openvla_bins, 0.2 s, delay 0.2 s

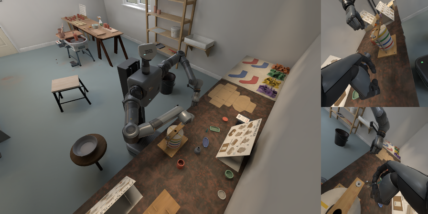R 207 122 1076, -2 63 77, 62 -60 51, 0, tips 17 37 108, 24 52 109, 6 45 66, -13 42 58. L 312 -19 1311, -3 70 72, 15 -71 69, 7, tips 18 -30 108, 25 -63 109, 6 -44 75, -13 -40 66. Base. Camera 1859, 4 -69 -72

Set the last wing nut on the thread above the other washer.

128 133 139 128 128 128 0 128 128 128 128 128 128 128 128 129 128 128 128 128 128 128 128 128 128 18 128 128 128 128 128 128 128 128 128 128 128 128 128 128 128
